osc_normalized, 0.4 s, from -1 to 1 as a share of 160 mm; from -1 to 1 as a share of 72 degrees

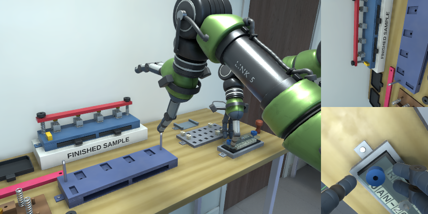R 569 -149 61, 0 0 -100, 83 -56 0, 43, tips 0 -30 145, 12 30 147, -12 30 147. L 519 221 290, 83 0 -55, -55 0 -83, 126, tips 0 75 145, 12 -74 147, -12 -74 147. Base. Camera 42 534 471, 77 -54 -34, -57 -82 2

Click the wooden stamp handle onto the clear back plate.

[0.062, -0.298, 0.138, 0.004, -0.002, -0.256, 0.32, 0.000, 0.000, 0.000, 0.000, 0.000, 0.000, 0.000, 0.000, 0.000, 0.000, 0.002, 0.000, 0.000, 0.000, 0.000, -1.00, 0.000, 0.000, 0.000, 0.000, 0.000, 0.000, 0.000, 0.000, 0.000, 0.000, 0.000, 0.000]
